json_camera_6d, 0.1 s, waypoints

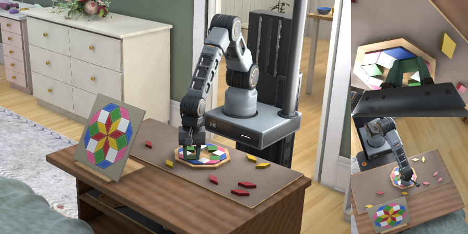R 57 138 1904, -2 93 36, -100 0 -4, 35. Camera 861, 1 -93 -36
{"arm": {"position": [0.057, 0.138, 1.904], "rotation": [0.039, 0.364, -0.931, -0.999, -0.001, -0.042], "gripper": 0.035}}

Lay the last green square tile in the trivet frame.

{"arm": {"position": [0.057, 0.136, 1.904], "rotation": [0.039, 0.362, -0.931, -0.999, 0.000, -0.042], "gripper": 0.042}}
